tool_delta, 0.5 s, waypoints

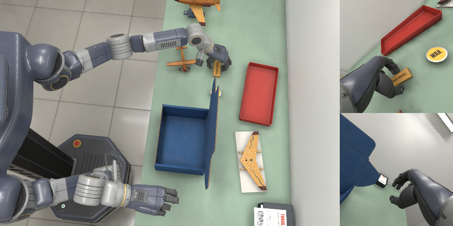R -8 921 86, 47 88 -5, 88 -47 -10, 24, tips 15 27 124, 24 67 126, 6 66 125, -10 40 66, -21 39 60. L 212 1204 684, 2 100 0, -99 2 11, 41, tips 15 -19 124, 24 -75 125, 6 -75 125, -10 -40 66, -22 -39 60. Base. Camera 1224, 0 93 36, 100 0 0

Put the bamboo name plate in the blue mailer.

R500500500500500500499t500500500i500499500m500499500r500500500l500500500 L500500507500500500487t500494500i500508500m500508500r500500500l501500499 B500500500
